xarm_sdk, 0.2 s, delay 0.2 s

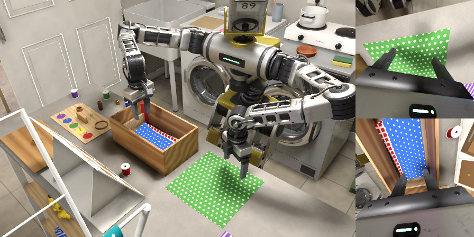R 444 -172 162, 0 0 -100, 100 -2 0, 44. L 354 197 52, 0 0 -100, 39 92 0, 95. Base. Camera 1049 610 852, -57 -56 -59, -67 74 -5
right.set_servo_cartesian([443.7, -172.1, 162.2, 179.8, 0.0, 88.6])
right.set_gripper_position(343)
left.set_servo_cartesian([354.3, 196.8, 51.6, -179.9, 0.1, 156.8])
left.set_gripper_position(734)
base.move(0.0, 0.0, 0.0)

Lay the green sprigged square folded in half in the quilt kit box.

right.set_servo_cartesian([439.8, -130.4, 164.0, 179.8, 0.1, 89.1])
left.set_servo_cartesian([372.1, 213.5, 54.6, -179.9, 0.1, 141.1])
left.set_gripper_position(657)
